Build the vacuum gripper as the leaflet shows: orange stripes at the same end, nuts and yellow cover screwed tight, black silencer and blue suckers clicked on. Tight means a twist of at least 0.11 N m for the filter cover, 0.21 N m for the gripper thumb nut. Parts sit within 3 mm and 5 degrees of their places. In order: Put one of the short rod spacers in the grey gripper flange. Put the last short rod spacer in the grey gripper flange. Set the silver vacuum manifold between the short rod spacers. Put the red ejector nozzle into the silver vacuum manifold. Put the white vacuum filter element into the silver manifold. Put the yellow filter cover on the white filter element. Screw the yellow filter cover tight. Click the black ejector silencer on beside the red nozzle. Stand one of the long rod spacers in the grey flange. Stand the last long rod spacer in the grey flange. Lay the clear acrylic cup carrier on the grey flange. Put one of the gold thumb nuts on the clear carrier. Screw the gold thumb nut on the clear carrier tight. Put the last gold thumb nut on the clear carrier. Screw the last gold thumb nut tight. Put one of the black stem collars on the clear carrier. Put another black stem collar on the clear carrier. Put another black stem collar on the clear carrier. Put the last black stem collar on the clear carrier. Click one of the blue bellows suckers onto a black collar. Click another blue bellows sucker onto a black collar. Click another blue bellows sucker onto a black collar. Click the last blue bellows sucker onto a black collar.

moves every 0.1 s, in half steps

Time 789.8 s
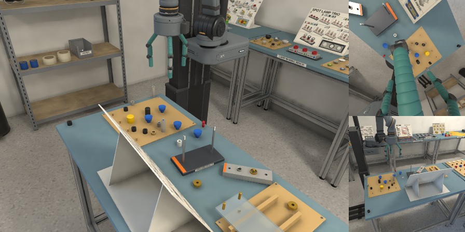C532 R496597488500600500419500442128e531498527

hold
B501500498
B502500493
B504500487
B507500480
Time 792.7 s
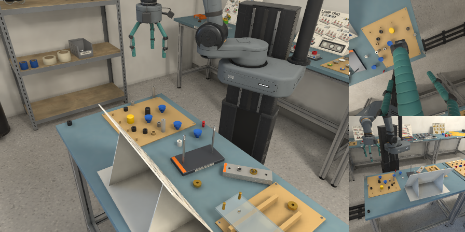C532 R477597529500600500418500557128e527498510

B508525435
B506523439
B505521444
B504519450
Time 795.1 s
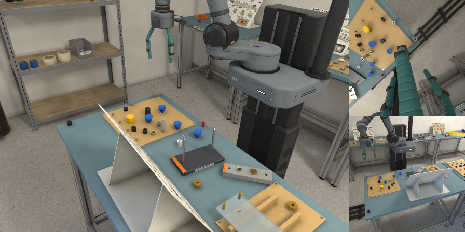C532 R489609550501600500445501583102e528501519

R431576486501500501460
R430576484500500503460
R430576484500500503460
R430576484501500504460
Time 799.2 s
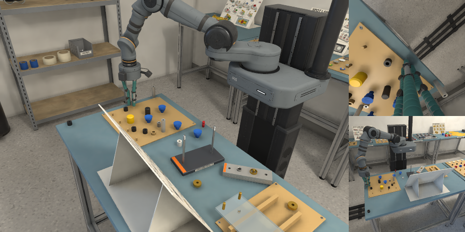C532 R453664543500600500445500583016e484541527

R507470487
R513466476
R523466461
R529470447
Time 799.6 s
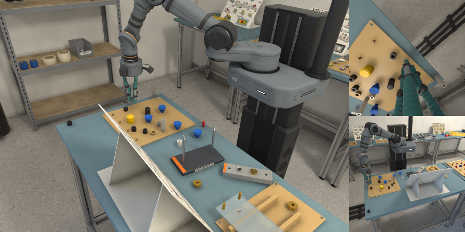C532 R456656538499600500445500583016e487534523

R538472430
R545472420
R548472415
R550472413
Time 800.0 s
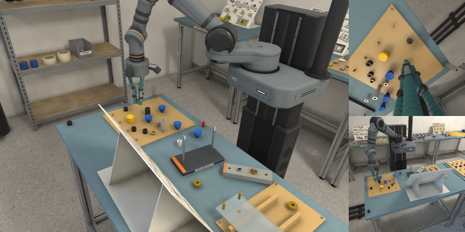C532 R463650523499600500445499583016e491524511

R550472413
R548472412
R550472410
R551474412
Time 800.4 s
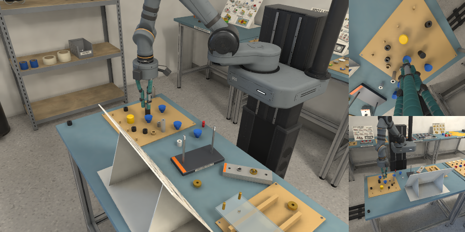C532 R475643501499600500445499583016e498515496

R550474413
R550472413
R548472412
R548472412
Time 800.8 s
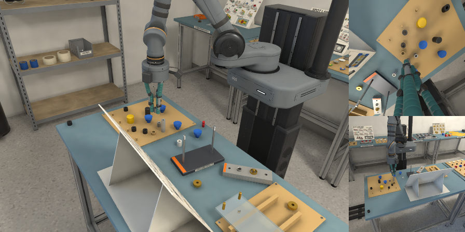C532 R486637482499600500445499583016e509508481

R548472412
R548474412
R548474412
R551472412
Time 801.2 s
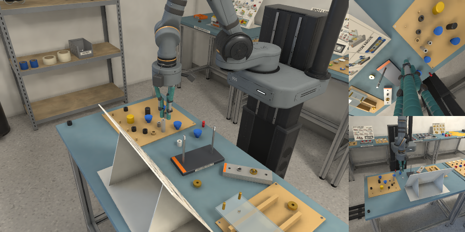C532 R497631463500600500445499583016e522504467

R550472413
R548474415
R544480422
R537486431
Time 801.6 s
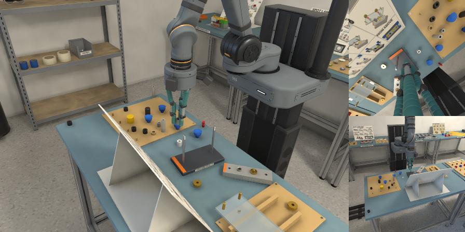C532 R506626446499600501445499583016e535501457

R528498448
R521508464
R510514479
R503516492
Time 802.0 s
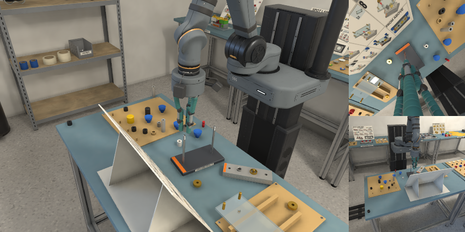C532 R512626436500600501445500583016e537502451

hold
R500504500
hold
hold
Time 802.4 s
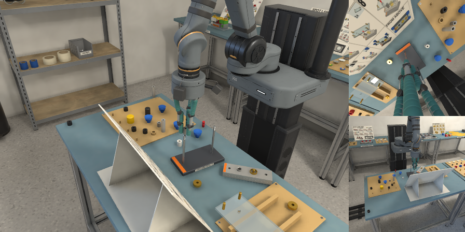C532 R512628435500600500445500583016e536502450

hold
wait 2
R497504503
R496510504
R494514503
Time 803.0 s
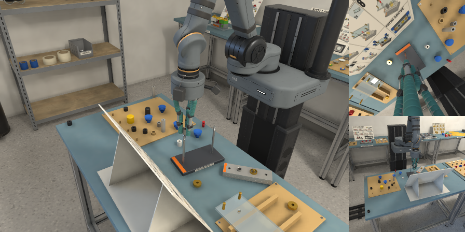C532 R511629436500600500445500583016e535503450

R496516501
R499516501
R501512501
R500508500
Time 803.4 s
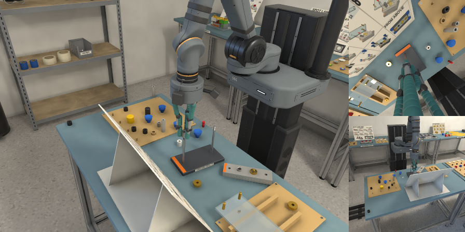C532 R511632436500600500445500583016e532505449

hold
hold
hold
R500510500
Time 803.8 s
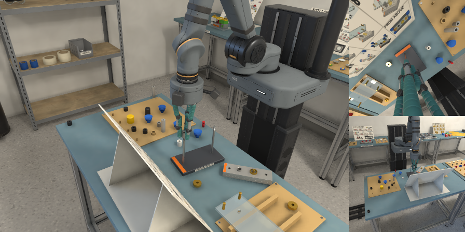C532 R511633436500600500445500583016e532505448

R500522500
R500542500
R500558500
R500562500e458548465
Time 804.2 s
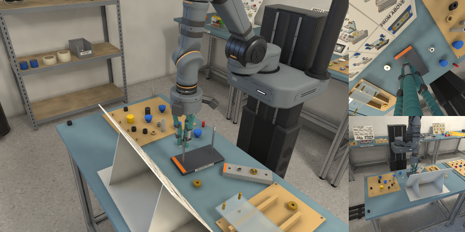C532 R511643436500600500445500583016e524510443

R499558501
R499556499
R499560499
R499562501
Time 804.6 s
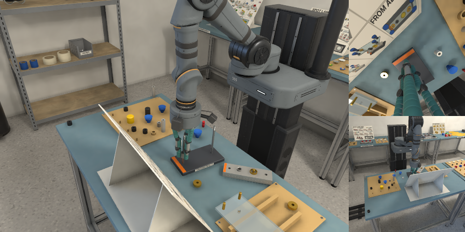C532 R511656436500600500445500583016e515522437

R499548501
R500530500
R500514500
Re546504517
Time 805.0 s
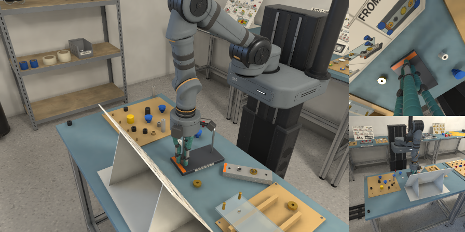C532 R511662436500600500445500583016e510529435

Re581510527
hold
hold
hold
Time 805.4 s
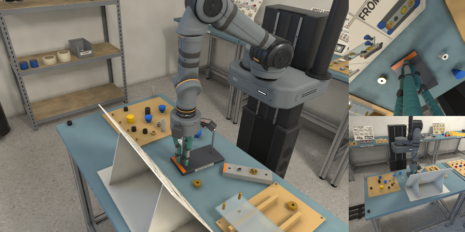C532 R511662436500600500445500583016e520530438

hold
R499502501500500500512
hold
hold
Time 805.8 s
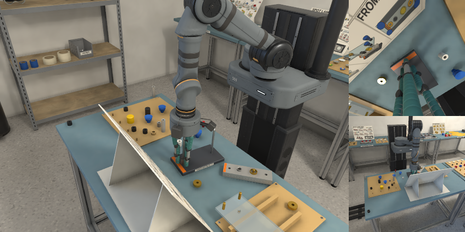C532 R511662436500600500445500583023e520530438

hold
hold
R500492500
R500480500e521484502
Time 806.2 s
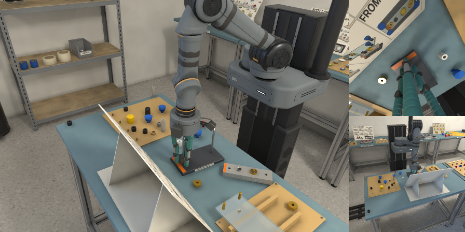C532 R511661436500600500445500583028e521529439

R500458500500496500500e535464511
R501436499500492500504
R501416499500488500500
R500406500500484500500
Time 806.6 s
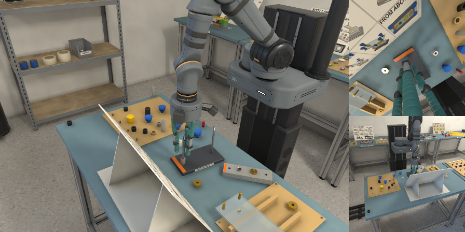C532 R511645436499600500439500579032e530518441

R500406500501482499500
R501412501501484499500
R498430504501488499500
R495450513500490497500
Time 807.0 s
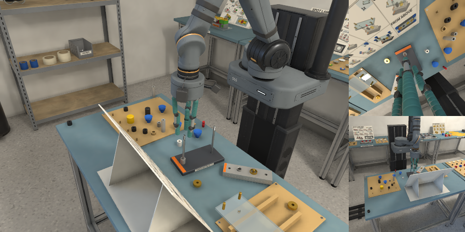C532 R511629436499600500431499573032e543506446

R488474525500492497500
R482494539501492499500
R476512556500490500500
R470524570500486500500
